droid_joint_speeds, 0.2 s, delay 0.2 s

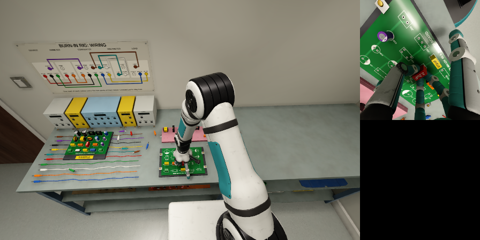R joints -21 45 120 0 16 -68, 456 150 37, 0 0 -100, 2 100 0, 11, tips 0 -14 147, 93 -30 144, 9 11 146, -8 11 146, -93 -31 144. Torso joints 828. Base. Camera 21 185 921, 66 -3 -75, -4 -100 0

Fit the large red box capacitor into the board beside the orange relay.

[0.00, 0.04, -0.02, 0.00, -0.02, 0.00, 1.00, 0.000, 0.000, 0.000, 0.000, 0.000, 0.000, 0.000, 0.000, 0.000, 0.000, 0.000, 0.000, 0.000, 0.000, 0.000, 0.000, 0.000, 0.000, 0.00]
